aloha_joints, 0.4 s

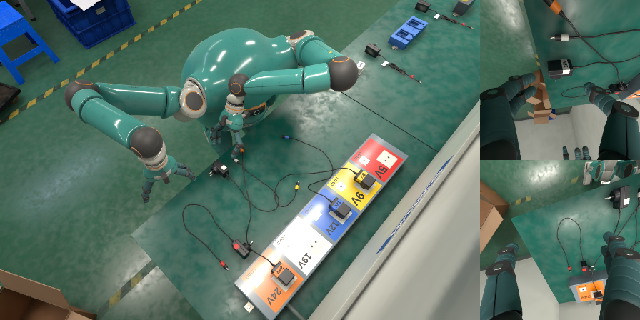R joints 84 133 -34 117 -52 98 113, 336 -419 1001, 0 0 -100, 0 100 0, 126, tips 0 -75 146, 12 74 147, -12 74 147. L joints 150 21 -77 124 -98 68 154, 249 -188 903, 24 -42 -87, 96 21 16, 75, tips 0 46 145, 12 -45 146, -12 -45 146. Torso joints 321. Base. Camera 801 -425 1841, -44 24 -86, 51 86 -3
[2.619, 0.364, -1.344, 2.169, -1.709, 1.180, 2.679, 0.59, 0.000, 0.046, 0.145, 0.012, -0.045, 0.146, -0.012, -0.045, 0.146, 1.473, 2.314, -0.585, 2.040, -0.911, 1.703, 1.972, 1.00, 0.000, -0.075, 0.146, 0.012, 0.074, 0.147, -0.012, 0.074, 0.147, 0.321, 0.000, 0.000, 0.000]

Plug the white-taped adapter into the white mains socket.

[2.610, 0.359, -1.357, 2.180, -1.732, 1.180, 2.704, 0.59, 0.000, 0.046, 0.145, 0.012, -0.046, 0.146, -0.012, -0.045, 0.146, 1.473, 2.314, -0.585, 2.040, -0.911, 1.703, 1.972, 1.00, 0.000, -0.075, 0.146, 0.012, 0.074, 0.147, -0.012, 0.074, 0.147, 0.321, 0.000, 0.000, 0.000]
